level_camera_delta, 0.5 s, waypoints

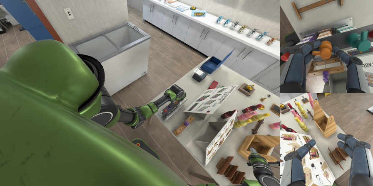R 687 701 -24, 75 65 13, 16 0 -99, 57, tips 0 -38 146, 12 37 146, -12 36 146. L 321 837 406, 0 100 0, 95 0 31, 24, tips 0 21 145, 12 -22 147, -12 -20 146. Base. Camera 1008, 0 86 51, 100 0 0

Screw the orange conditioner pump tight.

R500500500500500500501t500500500i500500500m500500500 L499501499499563501485t500488496i500513496m500509497 B500500500
